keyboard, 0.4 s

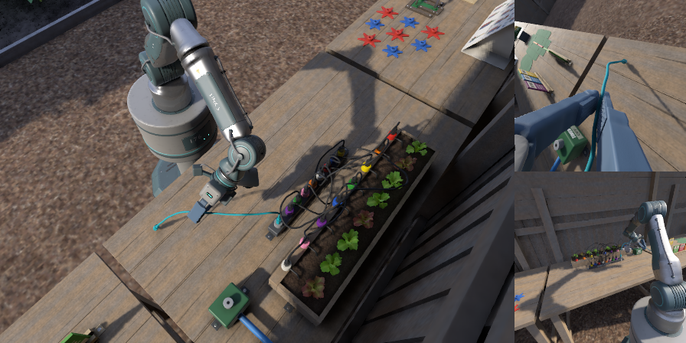R -177 817 343, -59 72 -36, 30 61 73, 4. Base. Camera 987, -1 86 51, 100 1 0

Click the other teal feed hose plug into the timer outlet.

> d21 f45 w2 l1 z2
